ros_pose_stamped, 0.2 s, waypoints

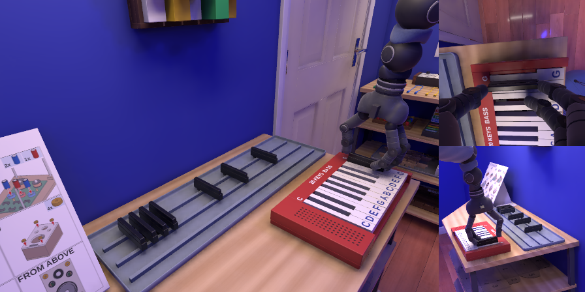R 667 -385 76, 9 0 -100, -99 8 -9, 74, tips 0 -54 176, 15 53 178, -15 33 177. Base. Camera 442 356 438, 66 -61 -43, -69 -72 -3
pose: {position: {x: 0.6669, y: -0.3851, z: 0.0763}, orientation: {x: -0.676, y: 0.735, z: -0.033, w: 0.034}}
gripper: {position: 0.0744}
thumb: {thumb_x: 0.0000, thumb_y: -0.0538, thumb_z: 0.1765}
index: {index_x: 0.0152, index_y: 0.0529, index_z: 0.1784}
middle: {middle_x: -0.0152, middle_y: 0.0332, middle_z: 0.1770}
base: {forward: 0.0000, left: 0.0000, turn_left: 0.000}

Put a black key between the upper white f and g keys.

pose: {position: {x: 0.6687, y: -0.3851, z: 0.0684}, orientation: {x: -0.677, y: 0.736, z: -0.019, w: 0.021}}
gripper: {position: 0.0589}
thumb: {thumb_x: 0.0000, thumb_y: -0.0424, thumb_z: 0.1755}
index: {index_x: 0.0152, index_y: 0.0330, index_z: 0.1764}
middle: {middle_x: -0.0152, middle_y: 0.0314, middle_z: 0.1768}
base: {forward: -0.0001, left: 0.0000, turn_left: -0.001}
